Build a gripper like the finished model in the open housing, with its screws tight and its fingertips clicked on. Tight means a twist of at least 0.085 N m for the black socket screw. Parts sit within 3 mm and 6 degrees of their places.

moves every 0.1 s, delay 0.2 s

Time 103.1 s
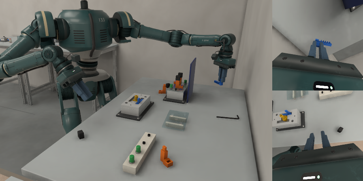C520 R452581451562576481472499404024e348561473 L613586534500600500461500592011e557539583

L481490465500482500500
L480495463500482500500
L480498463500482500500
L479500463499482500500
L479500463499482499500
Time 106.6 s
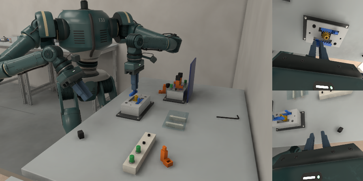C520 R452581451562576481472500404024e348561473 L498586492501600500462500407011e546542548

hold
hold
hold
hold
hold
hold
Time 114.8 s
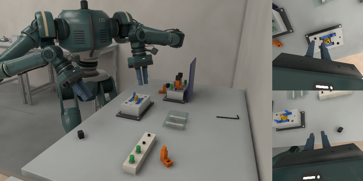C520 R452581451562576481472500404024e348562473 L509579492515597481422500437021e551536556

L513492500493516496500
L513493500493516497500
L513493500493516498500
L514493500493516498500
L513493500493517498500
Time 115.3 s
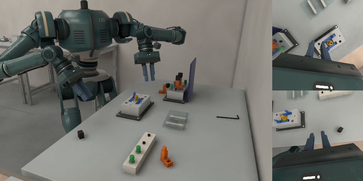C520 R452581451562576481472500404024e348561473 L516575492513593464407500464021e556534568

L512493499492517499500
L512493500492516499500
L512493500493516500500
L511493500493517500500
L511492500492517501500
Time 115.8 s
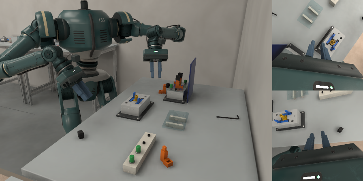C520 R452581451562576481472500404024e348561473 L524571492501586448400500498021e558532586

L512492501492516501500
L511493501494514501500
L508495500495511501500
L505496500496508501500
L503498500497505501500
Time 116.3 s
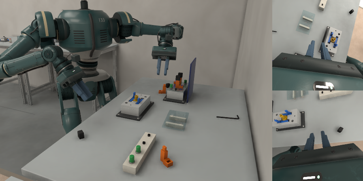C520 R452581451562576481472500404024e348561473 L529567493484578440403500525021e557530598

L502499500
L500500500500501500500
hold
L500500500
hold
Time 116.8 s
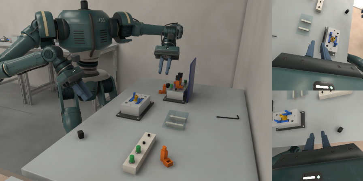C520 R452581451562576481472500404024e348561473 L530566493481577439405500530021e557530599

B501497506
B503491517
B506485530
B509479542
B511474551
B512470559
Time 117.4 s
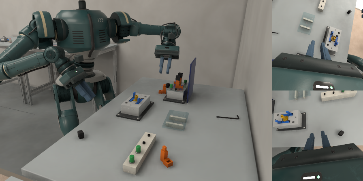C520 R458581449563576486479499402024e352562462 L532566497486577437402500522021e551530605

B513468565
B514467569
B515466569
B515466569
B514467565
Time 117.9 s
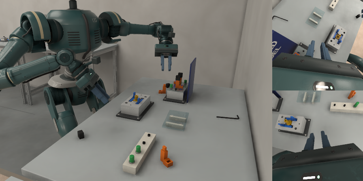C520 R474581446565576500501499400024e365561438 L536566509500577436400500500021e533530617

B513470560
B511475552
B508480542
B506485531
B504490519
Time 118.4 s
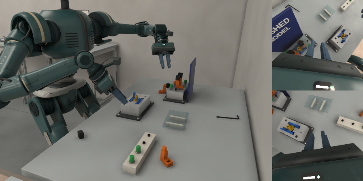C520 R491581446563576516525500403024e390562410 L537566521515577438403500477021e505530626

hold
hold
hold
hold
hold
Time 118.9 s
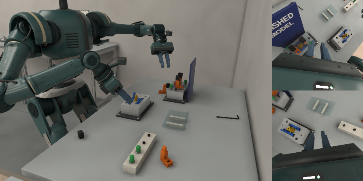C520 R494581446562576518528499404024e394562407 L537566523517577438404500473021e502530627

L497502492500502500540
L493505483500504500540
L489508473501506500540
L485509465501508500540
L483511459500509500540
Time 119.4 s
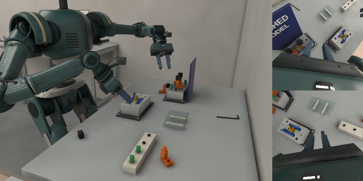C520 R494581446562576518528499404024e394561407 L535568518515577438403500477038e504531624

L482513454500510500540
L486513452500510500540
L491514451501510500536e517509453
L498514451501510500500
L505513451500511500500
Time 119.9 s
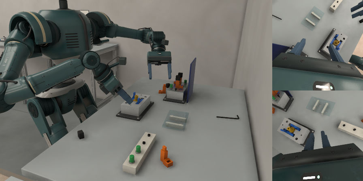C520 R494581446562576518528499404024e394562407 L527575492502578437400500497088e517539600

L513514453500511499500
L519514456500510499500
L523514457500510500500
L524514459500510500500
L522516463500509499500
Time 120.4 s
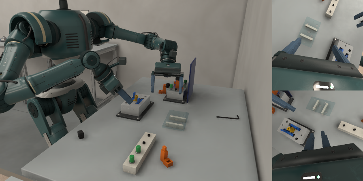C520 R494581446562576518528499404024e394562407 L533582469490578439401500515106e520543577

L518517469500508499500
L511516480500505499500
L505514489500503499500
L503509496
hold
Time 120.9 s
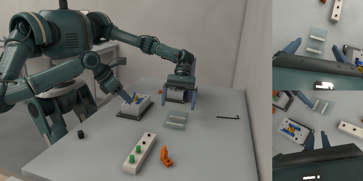C520 R494581446562576518528499404024e394562407 L542591453482579441404500529106e515545551

L501500500
hold
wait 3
L499507498
L498515497
L497520496
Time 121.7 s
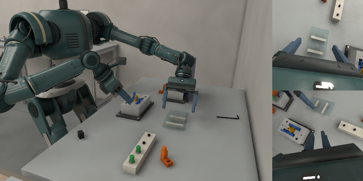C520 R494581446562576518528500404024e394562407 L542592452482579441405500530106e514545549

L497518496500501500500
L497514497
L498509498
L500505499
hold
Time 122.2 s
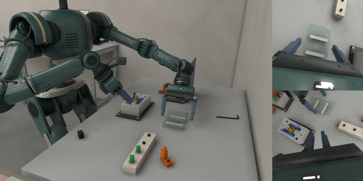C520 R494581446562576518528500404024e394562407 L541601450481579441405500531106e512549546

hold
L500499500500500500460
L500499500500500500460
L500500500500500500460
L500500500500500500460
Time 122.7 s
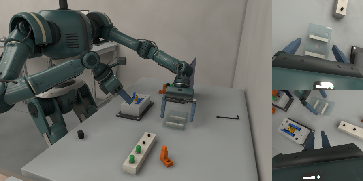C520 R494581446562576518528500404024e394562407 L541602450481579441405500531102e511549545

L500500500500500500460
L500500500500500500490
L500500500500500500490
L500500500500500500490
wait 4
L500496500
L499490501
L492479507
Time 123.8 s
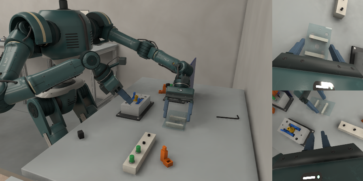C520 R494581446562576518528500404024e394562407 L541602450481579441405500531083e511549545

L483471514
L472472523500501500500
L463477530500502501500
L458483534500502501500
L456487535500502501500
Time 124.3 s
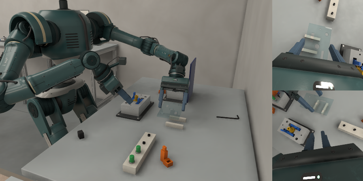C520 R494581446562576518528500404024e394562407 L534591455482579441405501531083e517546557

L455489535500502501500
L457490534500502501500
L460494532
L466499527
L476506518500502500500
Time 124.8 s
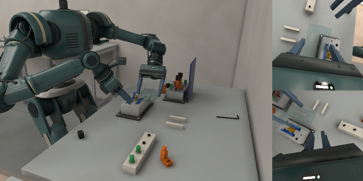C520 R494581446562576518528500404024e394562407 L511583473480579442406501533083e519545580

L486511510
L494508504
hold
L500500501
hold
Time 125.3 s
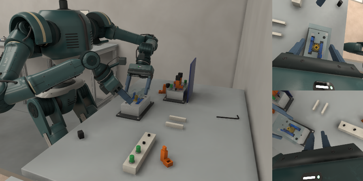C520 R494581446562576518528500404024e394562407 L499586482479579442406501535083e518546588

L500500500
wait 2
L501500500
L501501501501500501500
L501501502
L501501501
hold
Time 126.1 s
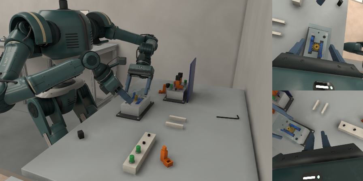C520 R494581446562576518528500404024e394562407 L500587482478579443406499535083e518546588

L500501500
L500503500
L500505500
L500506500
L499506500
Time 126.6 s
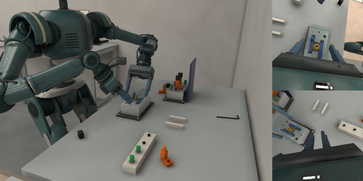C520 R494581446562576518528500404024e394562407 L500588482478579443406499535083e518547588

L499505500
L500505500
L500506500
L500506500
L500505500
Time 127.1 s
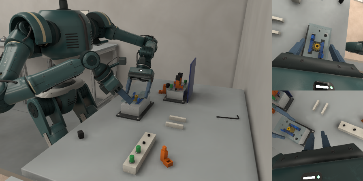C520 R494581446562576518528500404024e394562407 L500591482478579443406499535083e517548588

L500505500
L500508500
L500507501
L500503501
hold
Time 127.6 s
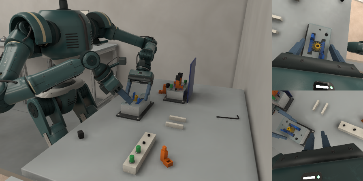C520 R494581446562576518528499404024e394562407 L500593482478579442406500535083e517550588

hold
L500500500500500500500
hold
hold
hold
L500500500500500500510
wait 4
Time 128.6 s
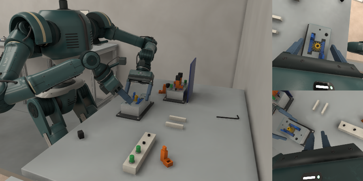C520 R494581446562576518528500404024e394562407 L500593482478579442406500535093e517550588

hold
R502502495499498502503 L500498500
R504503489498496505500 L502494502501499500460
R506505483498494509500 L508486508500494500460
R507506479497493511500 L516479514499489500460
R509507475495491512500 L524478522499485501460
R509508471494490513500 L530480528499483501468
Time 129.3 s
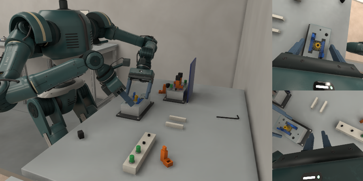C520 R495582441556581519533499406027e397560407 L501590484480579442405500532081e517548590

R510507470494489514500 L533483532499482500500
R510507469494489514500 L534485532499482500500
R510508469493490513500 L535487533499482500500
R510509468491490512500 L534488532500482500500
R510509468491490512500 L529489528500484500500
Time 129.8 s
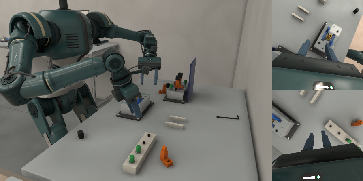C520 R501587425528594518552501414027e415553408 L518579501501577437400500497043e511540612

R510510469491490512500 L524491523499487500500
R508512473491491511500 L518494516499491500500
R507513478492492508500 L511496511500495500500
R504513485494494506500 L505498505
R502512492496496504500 L502499501500499500500
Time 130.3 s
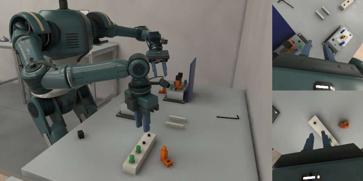C520 R506592410506600506565501424027e428547412 L531575513516577438403499474040e506536620

R500508497
R500503500499500500500
hold
hold
R500501500
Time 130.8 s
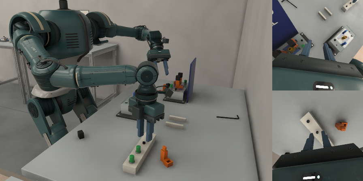C520 R507597406500600500570500429027e433546415 L532574514517577438404499472040e506536621

hold
hold
hold
R500501500
R499503500
R499505500
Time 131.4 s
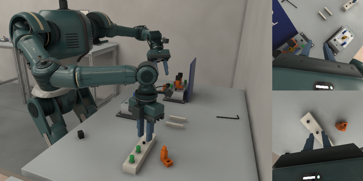C520 R507597406500600500570500429027e433546415 L532574514517577438404499472040e506536621

R499506500
R499506500
R499506500
R500506500
R500506500
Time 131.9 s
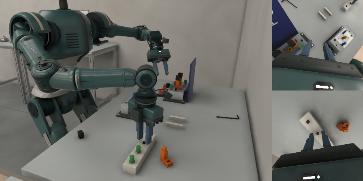C520 R506600406500600500570500429027e432547415 L532574514517577438404499472040e506536621

R500505500
R500505500
R500506500
R500500500
hold
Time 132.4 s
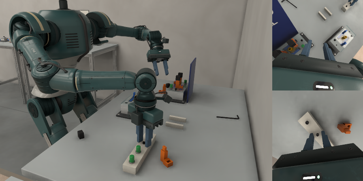C520 R506602406500600500570500428026e432548415 L532574514517577438404499472040e506536621

hold
hold
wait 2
R501500501
R501499501500500500473
hold
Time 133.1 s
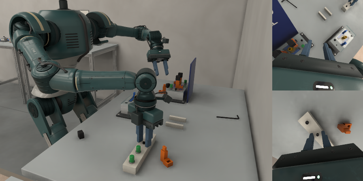C520 R506602406500600500570500429027e432548415 L532574514517577438404499472040e506536621

hold
hold
hold
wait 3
R500497500
R500492500
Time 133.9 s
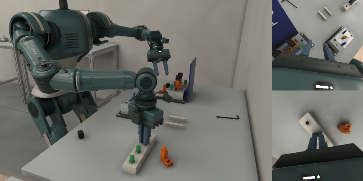C520 R506602406500600500570500429008e432548415 L532574514517577438404499472040e506536621

R500486501500499500500
R499481504500497500500
R497480516500491500500
R494481530500486500500
R492486539500483500500
